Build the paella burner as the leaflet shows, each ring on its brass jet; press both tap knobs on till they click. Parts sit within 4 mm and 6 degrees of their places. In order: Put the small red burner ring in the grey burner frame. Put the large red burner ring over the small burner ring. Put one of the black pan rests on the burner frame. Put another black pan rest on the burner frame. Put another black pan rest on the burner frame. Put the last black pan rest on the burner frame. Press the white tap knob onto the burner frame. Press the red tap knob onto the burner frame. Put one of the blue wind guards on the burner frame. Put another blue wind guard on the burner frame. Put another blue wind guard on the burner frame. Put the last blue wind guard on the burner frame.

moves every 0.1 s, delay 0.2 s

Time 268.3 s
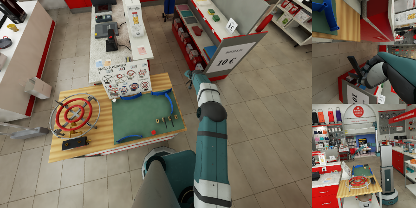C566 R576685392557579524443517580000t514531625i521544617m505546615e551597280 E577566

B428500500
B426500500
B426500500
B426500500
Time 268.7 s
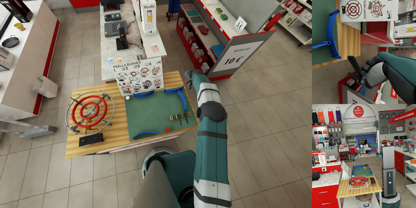C566 R576685392557579524443517580000t514531625i521544617m505546615e551597280 E577566

B427500500
B427500499
B428500500
B429500500
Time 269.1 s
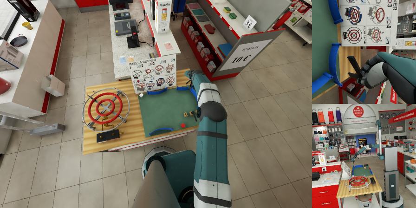C566 R576685392557579524443517580000t514531625i521544617m505546615e551597280 E577566

B430500500
B432500500
B435500500
B438500499
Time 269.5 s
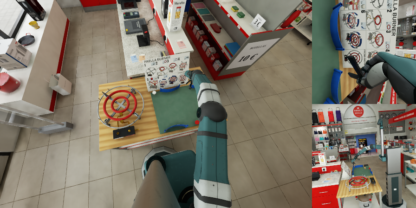C566 R576685392557579524443517580000t514531625i521544617m505546615e552597280 E577566

B440500499
B443500500
B446500500
B451500500
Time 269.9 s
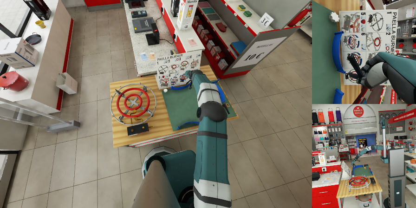C566 R576685392557579524443517580000t514531625i521544617m505546615e549597280 E577566

B455500500
B459500500
B463500500
B468500500
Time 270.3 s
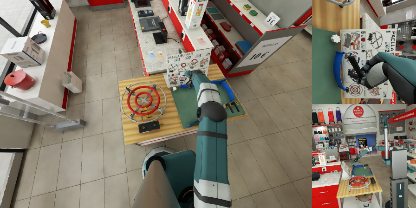C566 R576685392557579524443517580000t514531625i521544617m505546615e552597280 E577566

B472500500
B477500500
B482500500
B487500500
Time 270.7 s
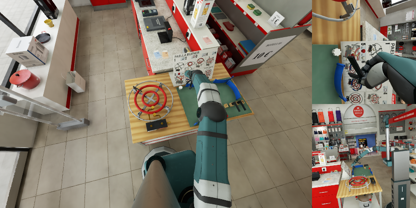C566 R576685392557579524443517580000t514531625i521544617m505546615e552597280 E577566

B492500500
B497500501
B500500512
B501500529
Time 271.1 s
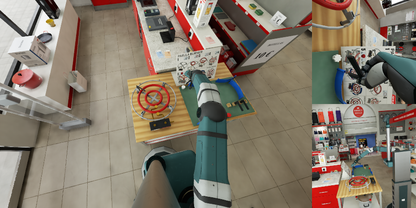C566 R576685392557579524443517580000t514531625i521544617m505546615e552597280 E577566

R498499500 B500500546
R497499500 B500500556
B500500559
R500499499500500500500 B500500553
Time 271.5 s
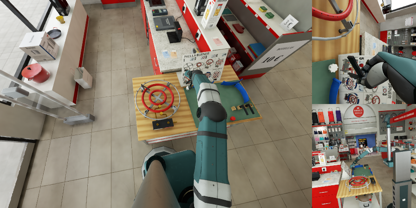C566 R575685392557579524443517580000t514531625i521544617m505546615e551597280 E577566

B500500540
R501499500 B500500523
hold
R502500499
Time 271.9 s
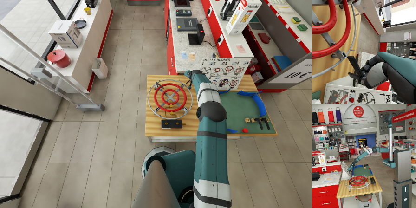C566 R575685392557579524443517580000t514531625i521544617m505546615e552596280 E577566

hold
hold
hold
R489506499499500501500
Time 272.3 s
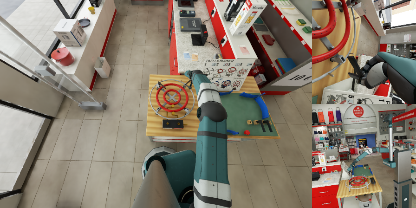C566 R576685392557579524443517580000t514531625i521544617m505546615e552597280 E577566

R479513498497499502500
R474515497497499503500
R476513497497499503500
R485508498
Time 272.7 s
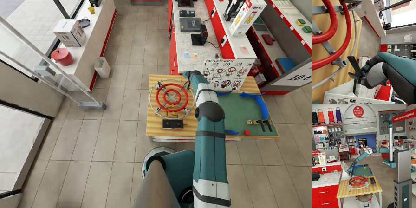C566 R571688392556580523442518579000t514531625i521544617m505546615e550598281 E577566

hold
R499500500
hold
R499499500
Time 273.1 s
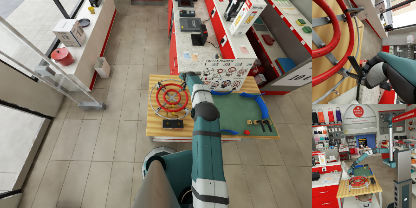C566 R565692391553582521441519578000t514531625i521544617m505546615e547600282 E577566

hold
R499498500
hold
hold
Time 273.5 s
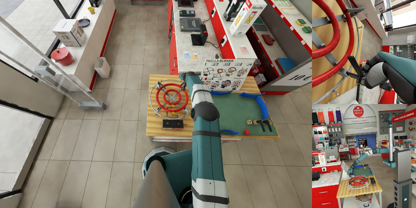C566 R564692391553582521441519578000t514531625i521544617m505546615e547600282 E577566

R501499500
hold
hold
R500501499
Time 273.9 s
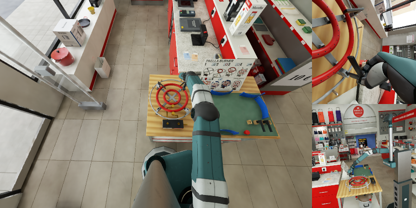C566 R564691391553582521441519578000t514531625i521544617m505546615e547600282 E577566

R500503499
R500504499501500500500
R500505499
R500505499
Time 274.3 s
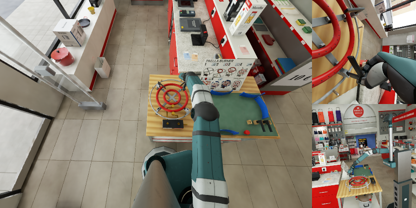C566 R564692391553582521441518579000t514531625i521544617m505546615e547601282 E577566

R500505499
R500504500
R500504500
R500505499
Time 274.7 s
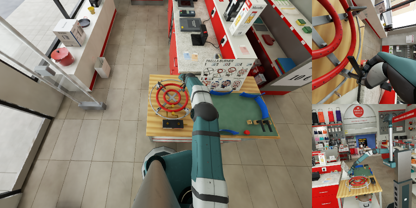C566 R564695391554582522441518579000t514531625i521544617m505546615e547602282 E577566

R500505499
R500505500
R500505500
R500505499
